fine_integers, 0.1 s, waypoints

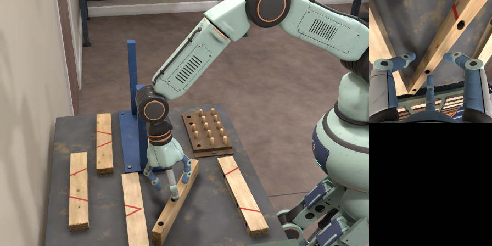R 494 186 63, -20 8 -98, -92 34 22, 64, tips 0 -43 147, 33 19 145, -33 18 146. Base. Camera 488 1095 876, -2 -83 -56, -100 2 1
49405,18573,6348,17170,-24665,-2696,6359,0,-4328,14658,3348,1865,14526,-3303,1832,14580,0,0,0

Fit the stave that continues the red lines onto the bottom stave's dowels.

47739,19212,6719,17954,-25570,-227,6671,0,-4307,14654,3484,2011,14607,-3544,2075,14654,-20,4,1
